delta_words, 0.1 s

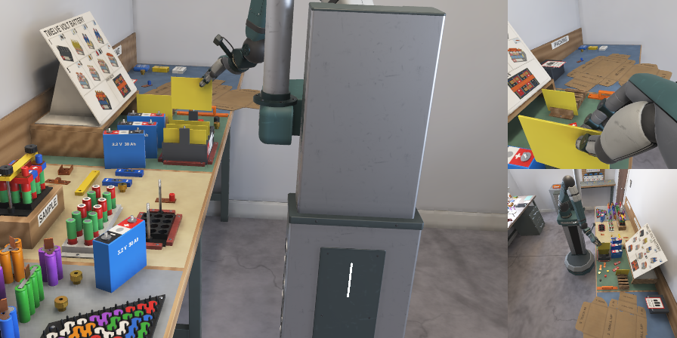R -131 402 1661, -71 70 10, 8 -6 100, 0, tips 15 40 124, 20 53 125, 4 53 125. Base. Camera 1431, 1 37 93, 100 -4 0

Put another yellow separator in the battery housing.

R left 1 down 23 away 3t502516493i500487495m500494497 B500500500
